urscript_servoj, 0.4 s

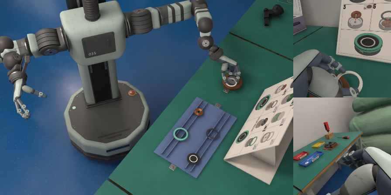R joints 158 94 73 141 73 12 23, 436 -302 1000, 63 63 -45, 72 -69 5, 81, tips 13 -10 103, 18 89 104, 3 90 105, -11 90 102. L joints 114 100 86 124 74 39 16, 441 512 845, 70 -12 -71, -19 -98 -2, 21, tips 13 -16 104, 12 -63 105, 5 -37 58, -9 -35 51. Torso joints 523. Base. Camera 1316 -151 2089, -58 18 -80, 31 95 -1
servoj([2.7619, 1.6352, 1.2687, 2.4530, 1.2804, 0.2018, 0.4101]) # right
rq_move(0) # right
set_thumb([0.013, -0.010, 0.103]) # right
set_index([0.018, 0.089, 0.104]) # right
set_middle([0.003, 0.090, 0.105]) # right
set_ring([-0.011, 0.090, 0.102]) # right
servoj([1.9838, 1.7534, 1.5096, 2.1562, 1.2981, 0.6865, 0.2759]) # left
rq_move(187) # left
set_thumb([0.013, -0.016, 0.104]) # left
set_index([0.012, -0.063, 0.105]) # left
set_middle([0.005, -0.037, 0.058]) # left
set_ring([-0.009, -0.035, 0.051]) # left
set_torso([0.523])
set_base([0.000, 0.000, 0.0000])

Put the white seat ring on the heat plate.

servoj([2.7616, 1.6311, 1.2685, 2.4498, 1.2801, 0.2014, 0.4110]) # right
servoj([1.9364, 1.8835, 1.5443, 2.1431, 1.2160, 0.6346, 0.1322]) # left
rq_move(235) # left
set_thumb([0.013, -0.020, 0.104]) # left
set_index([0.013, -0.060, 0.105]) # left
set_ring([-0.008, -0.035, 0.051]) # left
set_torso([0.522])
set_base([0.000, 0.000, 0.0003])
